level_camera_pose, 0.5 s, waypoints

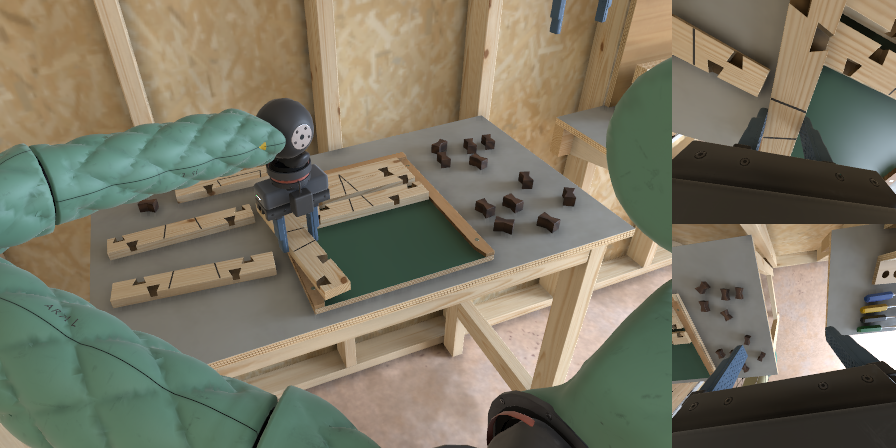R 463 363 1104, 0 100 0, 90 0 44, 110. L -101 574 717, 0 100 -1, 88 1 48, 44. Camera 641, -4 61 79, 100 6 0
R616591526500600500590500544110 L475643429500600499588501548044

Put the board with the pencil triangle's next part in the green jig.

L493643443499600500522500597035
